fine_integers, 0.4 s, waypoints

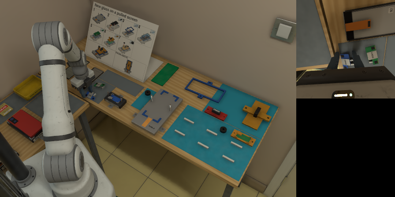R 341 442 14, 0 1 -100, 97 24 0, 38. Camera 26 -551 1063, 38 55 -75, 80 -61 -4
34053,44151,1352,-19374,-24650,-111,3778

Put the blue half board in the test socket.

33960,43390,1186,-18010,-25751,-197,3778
